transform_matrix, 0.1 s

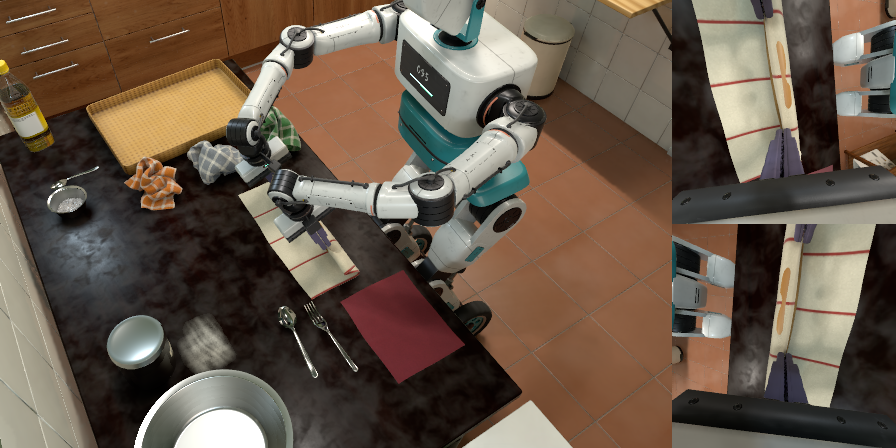R 497 -63 814, -34 -3 -94, 94 8 -34, 2. L 478 137 814, -34 -3 -94, -94 -8 34, 2. Base. Camera 834 911 1897, -29 -57 -77, -89 45 0
right matrix: -0.089 0.937 -0.337 0.497 0.996 0.084 -0.031 -0.063 0.000 -0.339 -0.941 0.814; gripper: 0.002
left matrix: 0.088 -0.935 -0.342 0.478 -0.996 -0.084 -0.029 0.137 -0.002 0.344 -0.939 0.814; gripper: 0.002
base: 0.000 0.000 0.000

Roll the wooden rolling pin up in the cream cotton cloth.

right matrix: -0.089 0.938 -0.335 0.497 0.996 0.083 -0.032 -0.063 -0.002 -0.336 -0.942 0.814; gripper: 0.000
left matrix: 0.089 -0.936 -0.341 0.479 -0.996 -0.085 -0.028 0.137 -0.003 0.342 -0.940 0.813; gripper: 0.000
